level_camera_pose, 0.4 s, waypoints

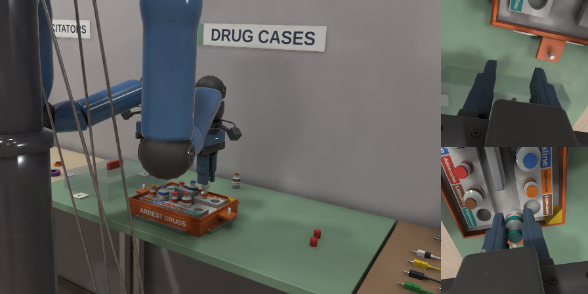R -20 337 1052, 0 100 1, 52 -1 85, 21. L -178 344 1198, 1 100 -1, -52 0 -85, 42. Base. Camera 449, 1 23 97, 100 -5 0
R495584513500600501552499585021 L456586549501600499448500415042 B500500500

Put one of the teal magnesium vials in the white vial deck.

R491592500500600500552500585015 L451586577501600500448501415042
